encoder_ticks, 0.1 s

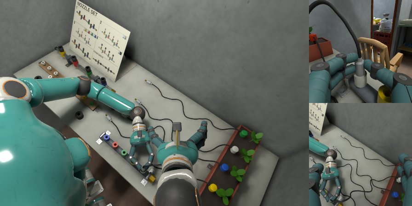R joints 72 85 -11 132 97 -68 102, 432 -145 391, 57 58 -58, 80 -56 22, 126, tips 0 -75 146, 12 74 147, -12 74 147. L joints 59 33 -58 90 137 -53 -6, 344 -118 80, -42 -90 -10, -90 43 -10, 9, tips 0 13 143, 12 -12 145, -12 -14 145. Torso joints 445. Base. Camera 237 -269 850, 35 42 -84, 84 -55 7
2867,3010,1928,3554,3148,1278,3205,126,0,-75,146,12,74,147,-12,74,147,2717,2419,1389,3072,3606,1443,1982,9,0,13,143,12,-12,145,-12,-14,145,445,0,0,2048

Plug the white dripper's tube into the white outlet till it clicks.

2865,3010,1928,3554,3147,1278,3205,126,0,-75,146,12,74,147,-12,74,147,2716,2418,1389,3072,3606,1443,1982,6,0,15,143,12,-16,145,-12,-15,145,445,0,0,2048
